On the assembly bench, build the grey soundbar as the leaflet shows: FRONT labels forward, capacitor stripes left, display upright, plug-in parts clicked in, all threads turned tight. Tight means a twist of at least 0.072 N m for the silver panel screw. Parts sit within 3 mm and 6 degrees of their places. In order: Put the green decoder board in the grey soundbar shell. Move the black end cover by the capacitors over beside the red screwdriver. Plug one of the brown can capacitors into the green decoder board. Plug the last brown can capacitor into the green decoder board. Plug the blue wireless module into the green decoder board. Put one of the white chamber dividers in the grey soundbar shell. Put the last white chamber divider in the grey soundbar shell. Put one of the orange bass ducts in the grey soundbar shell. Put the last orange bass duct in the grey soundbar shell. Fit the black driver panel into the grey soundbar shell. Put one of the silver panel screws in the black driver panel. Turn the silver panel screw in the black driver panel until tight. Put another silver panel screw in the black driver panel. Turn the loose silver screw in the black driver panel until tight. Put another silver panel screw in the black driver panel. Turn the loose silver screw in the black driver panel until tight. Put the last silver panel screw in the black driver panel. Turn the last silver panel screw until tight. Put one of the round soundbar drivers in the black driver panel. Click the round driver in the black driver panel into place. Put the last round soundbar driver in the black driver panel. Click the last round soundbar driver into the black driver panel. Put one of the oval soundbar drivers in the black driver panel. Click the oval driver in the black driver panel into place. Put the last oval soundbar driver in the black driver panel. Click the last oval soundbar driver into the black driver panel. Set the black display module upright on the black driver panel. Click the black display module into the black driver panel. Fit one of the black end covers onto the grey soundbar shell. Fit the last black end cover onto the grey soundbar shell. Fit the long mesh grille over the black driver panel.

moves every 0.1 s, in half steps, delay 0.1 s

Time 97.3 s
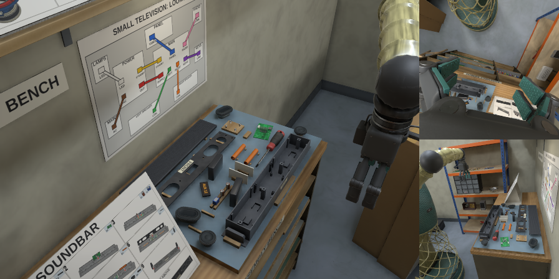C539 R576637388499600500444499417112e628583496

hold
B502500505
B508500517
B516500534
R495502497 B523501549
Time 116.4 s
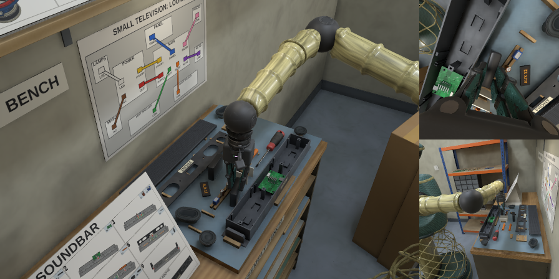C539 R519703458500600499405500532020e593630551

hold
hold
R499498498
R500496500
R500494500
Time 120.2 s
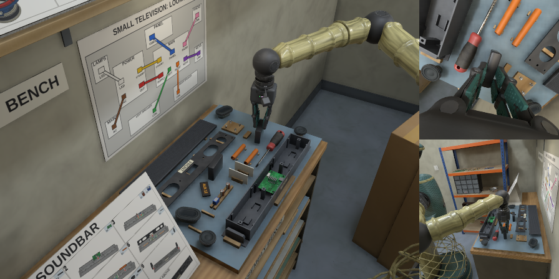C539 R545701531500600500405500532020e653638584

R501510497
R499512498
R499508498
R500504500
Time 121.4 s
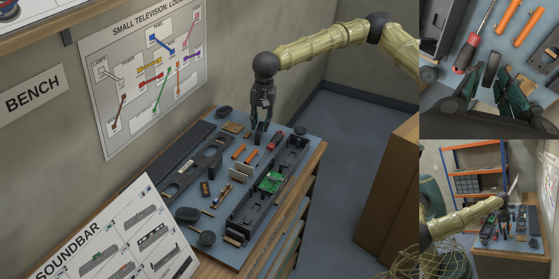C539 R545703530500600499405500532031e652638584

R486460471506502499500
R471472443510506497500
R458488418515508494500e400474466
R451498406517508493500e385472455
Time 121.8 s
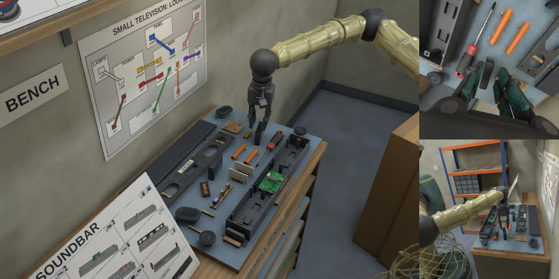C539 R538697517503600508407500536031e639633580

R452502403517510493500e380476447
R451502401517510493500
R451504401517510493500
R451506401517508493500
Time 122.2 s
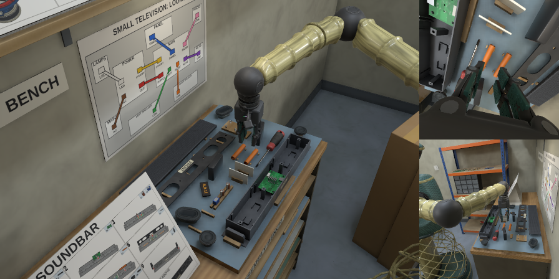C539 R528698496510598520410500543031e614627567

R454508402516508491500
R454508402516510491500e391490409
R452510403517510493503e398496405
R452512403516508491500e402478391
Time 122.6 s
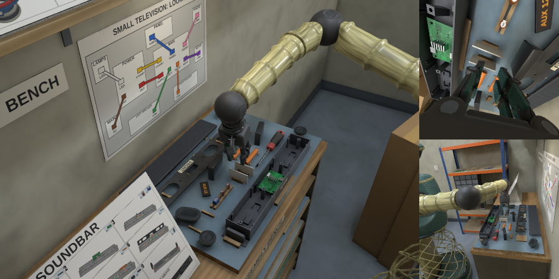C539 R517700475518594530413501550034e590624547

R456510410514508492500e418462390
R462508421512508493500e431470399
R474506444509506495500e453476421
R482504467506502499500e473474446
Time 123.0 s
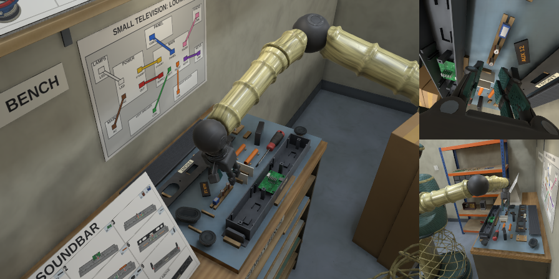C539 R510702461524590537416501554034e575618525

R490500482503500501500e488480470
Re496490489
R499500498
hold
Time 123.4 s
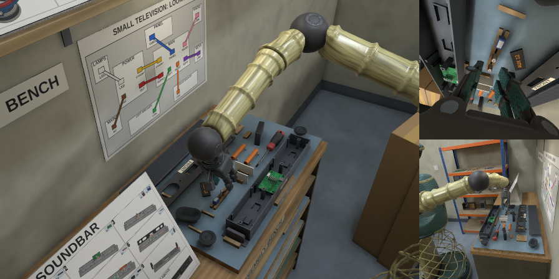C539 R509702459524589538416500554034e573615521

hold
hold
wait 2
R501500502
hold
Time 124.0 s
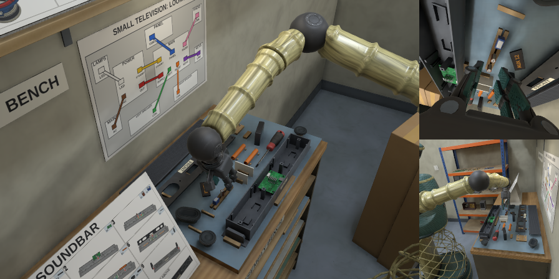C539 R509702459524589538416500554034e573615521

hold
hold
R499512498500502500487
R498522496500502500485
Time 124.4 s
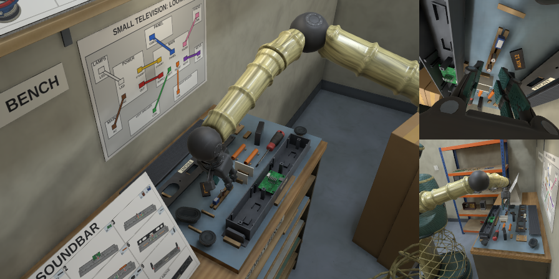C539 R509703459524589538416500554029e573615521

R498522496
R498514496
hold
hold
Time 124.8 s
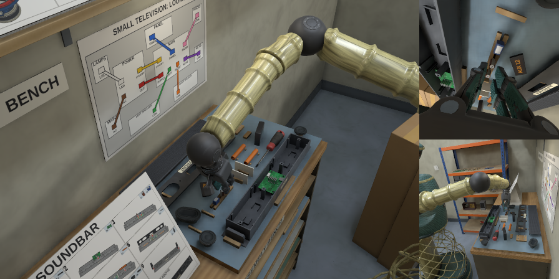C539 R509706459525589538416500555019e572617521

R500500500500500500488
hold
hold
hold
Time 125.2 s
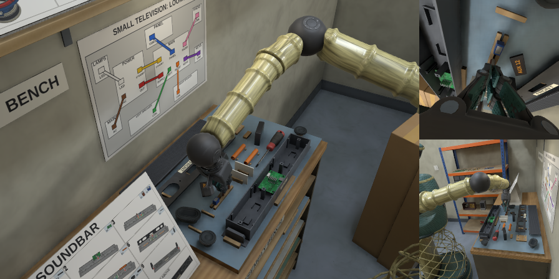C539 R509706459525589538416500555004e572617521

hold
hold
R500498500500500500515
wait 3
R502502499
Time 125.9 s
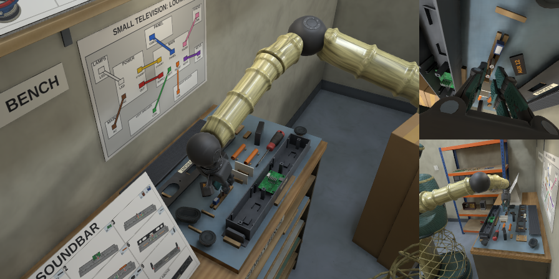C539 R509706459525589538416500555019e572617521

R502504504
R503506505
R501506502
R500504500
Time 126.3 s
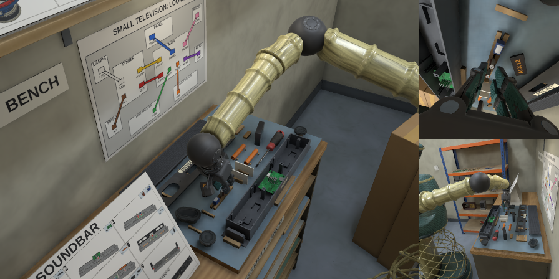C539 R509707459525589538416500555019e572618521

hold
R502500499500500500488
hold
hold
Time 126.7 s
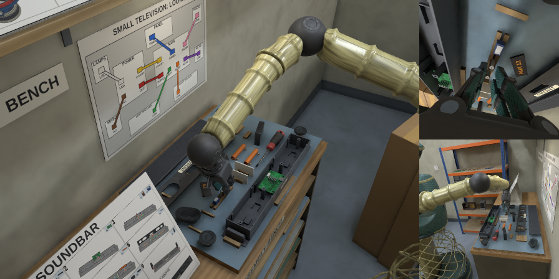C539 R509708459525589537416500555013e572618521

hold
hold
hold
R502484499
R505468502
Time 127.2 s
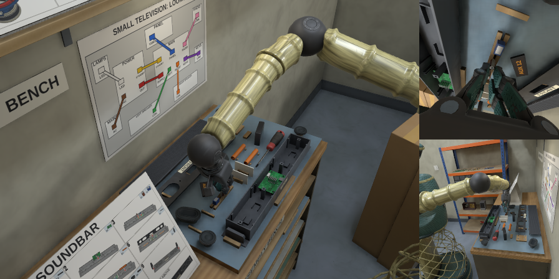C539 R509707459525589538416500555011e572617521

R518460504
R533464507
R554466512
R574466515
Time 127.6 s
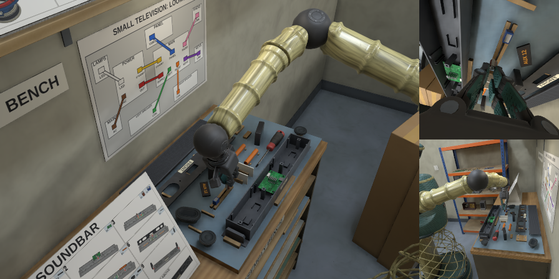C539 R516699461524590538416500554011e577612526

R586466517e546476550
R587466519501500497500e548478551
R580470518e544480544
R572476515e539484538
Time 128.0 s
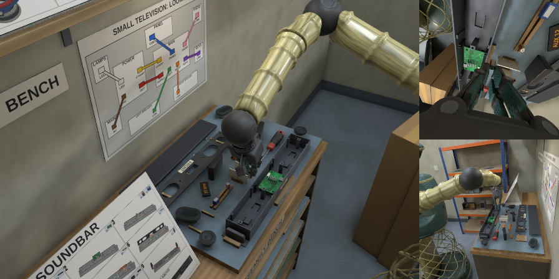C539 R536691465524589538416500554011e587606536

R556496511
R538516507
R520524503
R506520499
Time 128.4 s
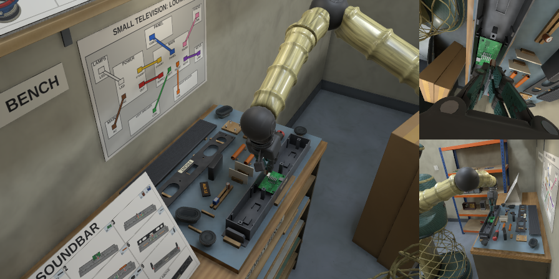C539 R543694466525589538416500554011e591606541

R502510499
R500504500
hold
hold
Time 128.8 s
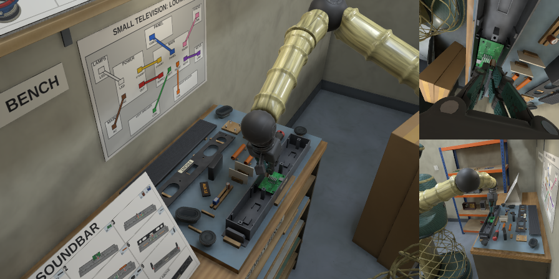C539 R543695466525589538416500554011e591607541

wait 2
R499518498
R497538499499500498500
R497540499
R499532498
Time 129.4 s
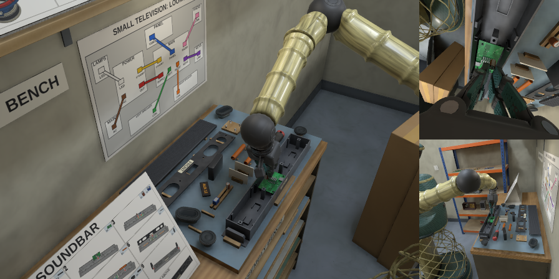C539 R543700466526589538416501554011e589610540

R502522499
R503518501
R501516502
R501518502
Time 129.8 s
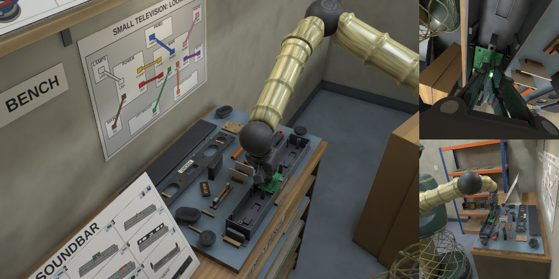C539 R543704466525589537416501554011e588611540

R501516502
hold
hold
R500502500e499508503
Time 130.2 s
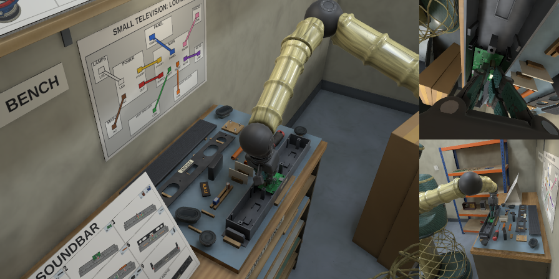C539 R543705466525589537416501554011e588612540

R500496500
R500494500
hold
hold
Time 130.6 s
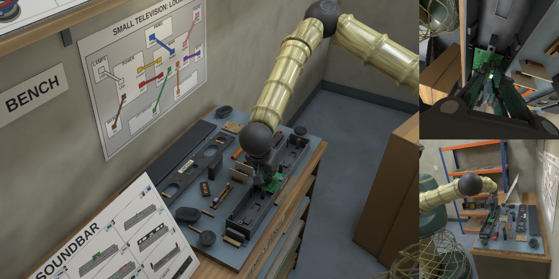C539 R543704466526589537416501554011e588612540

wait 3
R499502498
R499504498500500500510
R500504500500500500505
hold
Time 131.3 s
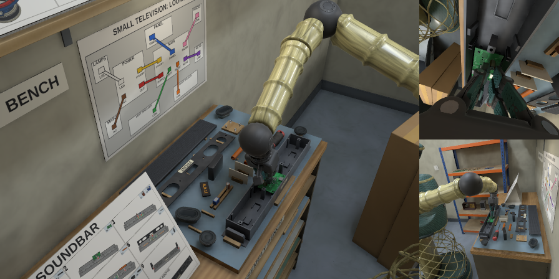C539 R542705466526589537416501554020e588613540

hold
R502496499
R501480497500498500500
R497462499500496500500
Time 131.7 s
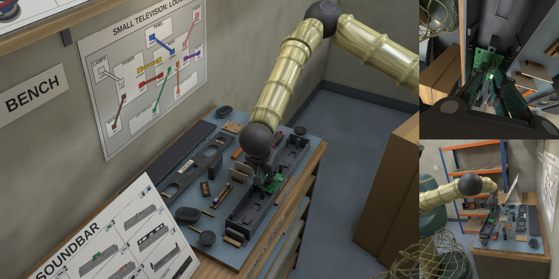C539 R543703466525589537416501554016e588612540

R487456500500490500500
R473464501500478500506
R454484500500462500500
R438502499501448502509
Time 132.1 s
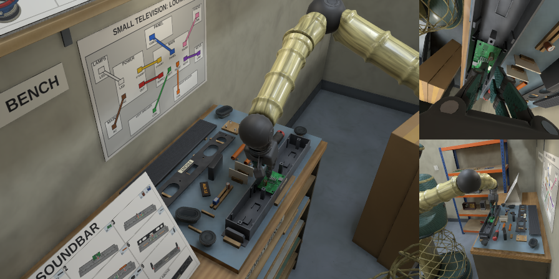C539 R537696466519589541408501539022e588608539

R425510500501436502500
R419512501501430502504e484512488
R425512500501436502500
R435510501499444503500
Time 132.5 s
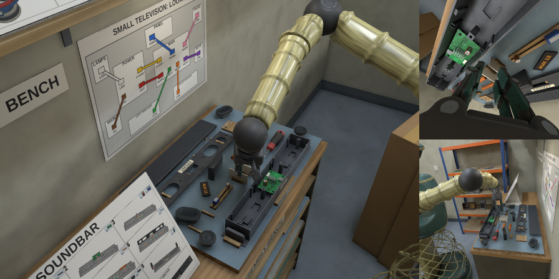C539 R521699467498589545400501493031e585609535

R448508501499456503500
R462508500499466503500
R477512499499478503500
R490514499500490500503
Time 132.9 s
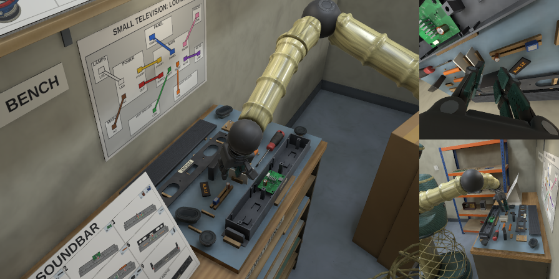C539 R512700467486589543405500469031e585610536

R497510499500496500500
hold
hold
hold
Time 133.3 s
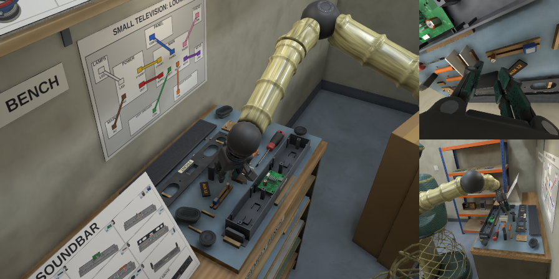C539 R511702467485589543406500466034e584611536

hold
R500514500500500500486
R500528500500500500485
R500528500
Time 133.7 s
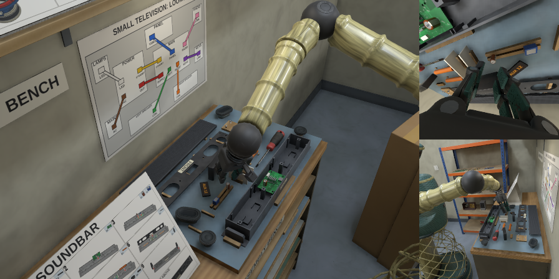C539 R511705467485589542406500466019e584612535

R500518500
R502508499
hold
hold
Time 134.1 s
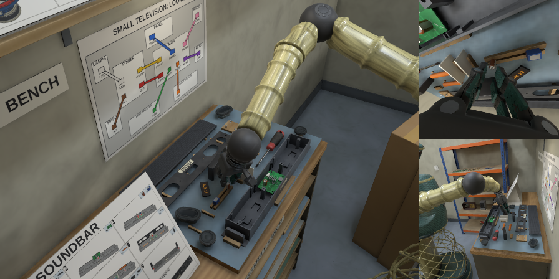C539 R511707467485589543406500466019e583613535

R500500500500500500487
hold
hold
hold
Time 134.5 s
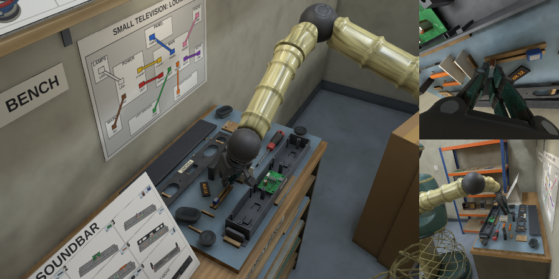C539 R511707467485589543406500466011e583613535

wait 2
R500482500
R500464500e509488504
R502454499e510488506
R506456499e511482503
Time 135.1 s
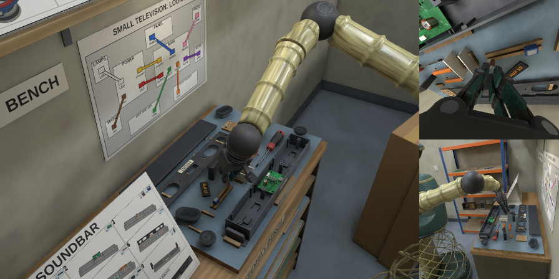C539 R512700467485589542406500466011e585612536

R514460497
R531466494
R561474494
R587486492
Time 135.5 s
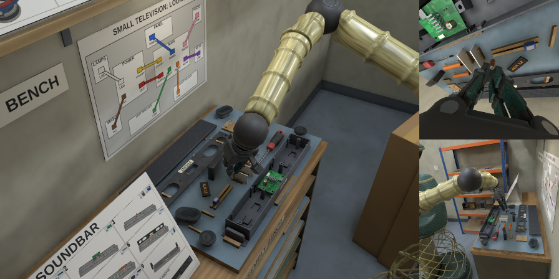C539 R519694466484589542406499466011e589606538

R600494491e529492528
R600496491
R587498492
R569498492
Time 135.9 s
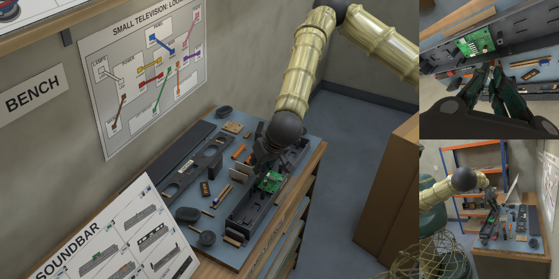C539 R539693464484589542406499466011e595604544

R543506495
R520514498
R506512499
hold
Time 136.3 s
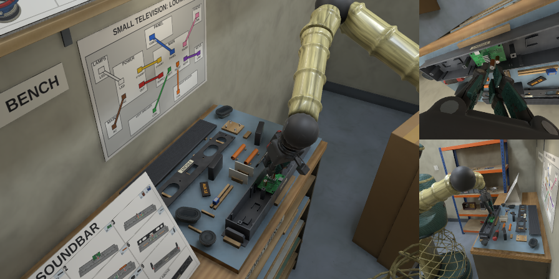C539 R545695464485589542406500466011e596604545

R501500497
hold
hold
R500500500
hold
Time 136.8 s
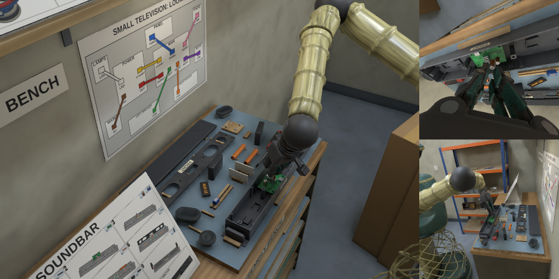C539 R545695463485589542406500466011e596604544

hold
R497518499
R496536500500502500500e486526499
R497540499
R500532500
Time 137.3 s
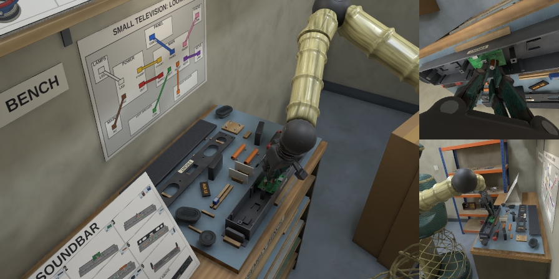C539 R544701464485589543406500467011e593608544

R502520499
R502516499
R498518501
R499518503
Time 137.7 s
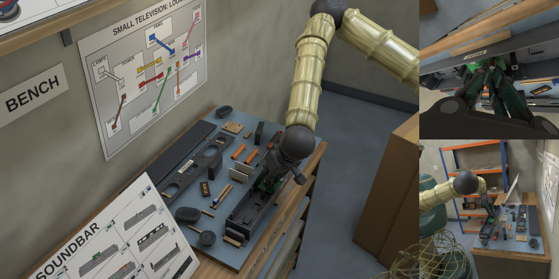C539 R544704464485589542406500467011e592609544

R499516503
hold
R500510500502500499500
hold
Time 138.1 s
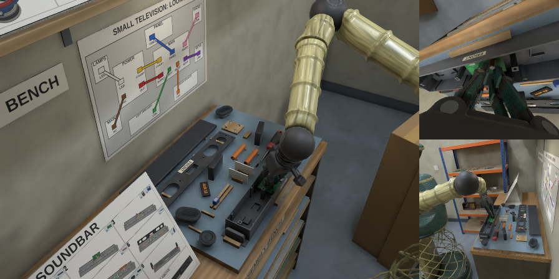C539 R544705464485589542406500467011e592610544

hold
hold
R501502502
R500496500
R502494499
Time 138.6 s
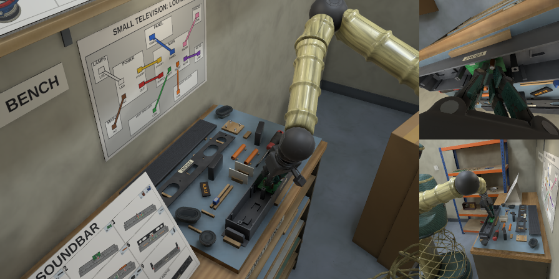C539 R544704464485589543406500467011e592609544

R501494497
hold
hold
hold
R500504500
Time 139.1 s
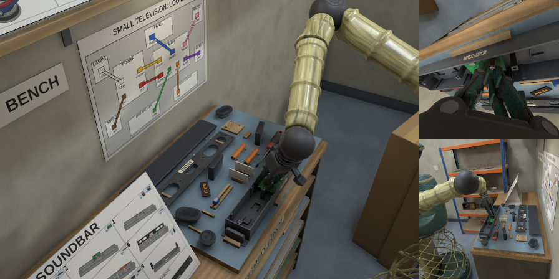C539 R545704463485589543406500467011e592609543

R501510502
R499512503
R500512500
hold
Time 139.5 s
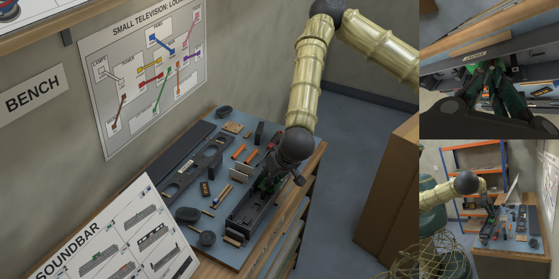C539 R545705464485589543406500467011e592609544

R499512503
R499512503
hold
hold
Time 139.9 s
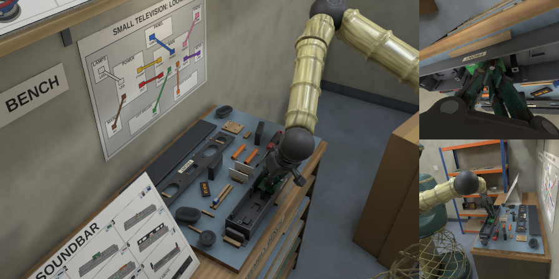C539 R545705463485589543406500467011e592609544

R500504500
R500496500
R500494500
hold
hold
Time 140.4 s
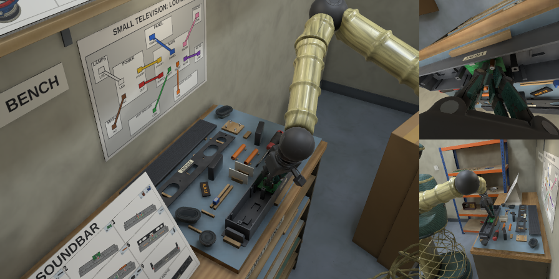C539 R545704464485589543406500467011e592609543

hold
hold
R500502500
R500504500500500500510
R500504500500500500505
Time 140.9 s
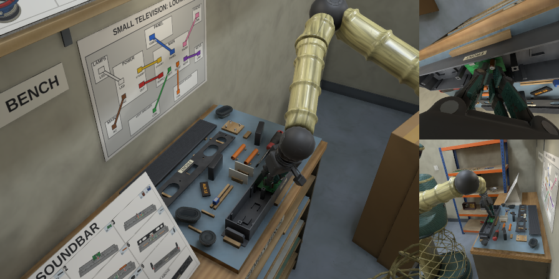C539 R545704464485589543406500467011e592609543

hold
hold
R501496497
R499478498
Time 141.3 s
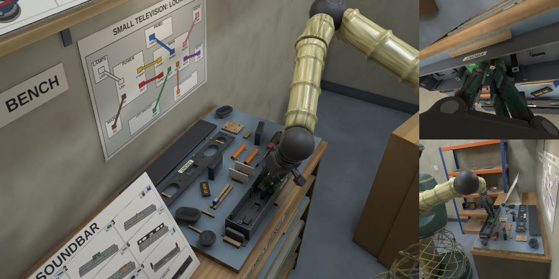C539 R545704464485589543406500467016e592609543

R495460498500504500500e508488502
R480458493500514500500
R458468486500526500506
R433486477500542500500
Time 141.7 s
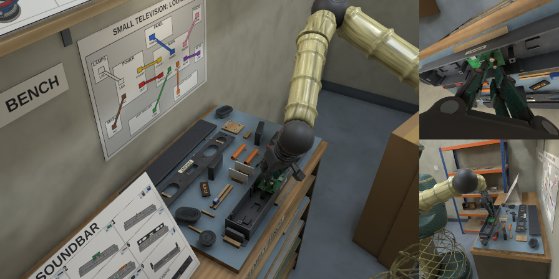C539 R542697463488589543404500474016e591606541

R414500472500554500511
R403508468500562500500
R400510468500564500515e435530426
R406508469501560502500e442532431
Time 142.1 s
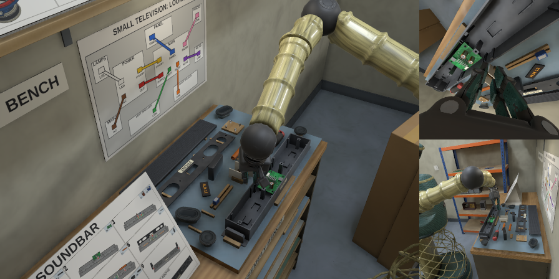C539 R520698456510589544402501521023e578609526

R415508473501554502511
R433510477501542502500
R450514484501530502500
R473518492501518502500
